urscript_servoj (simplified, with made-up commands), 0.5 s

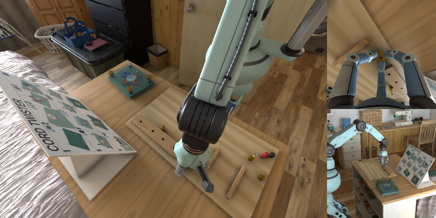R joints -12 49 76 -2 47 78, 575 125 827, 1 0 -100, 42 -91 0, 19, tips 0 -19 146, 15 9 146, -15 9 146. Torso joints 270. Base. Camera 741 173 1306, -47 -42 -78, -64 76 -2
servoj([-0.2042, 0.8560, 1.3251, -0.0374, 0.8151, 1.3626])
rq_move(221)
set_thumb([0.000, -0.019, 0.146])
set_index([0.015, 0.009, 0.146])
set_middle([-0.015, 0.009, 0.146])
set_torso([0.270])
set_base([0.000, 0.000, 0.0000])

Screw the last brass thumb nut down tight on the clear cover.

servoj([-0.1700, 0.7205, 1.4068, -0.0279, 0.8667, 1.1930])
rq_move(248)
set_thumb([0.000, -0.006, 0.140])
set_index([-0.001, -0.001, 0.136])
set_middle([0.001, 0.000, 0.137])
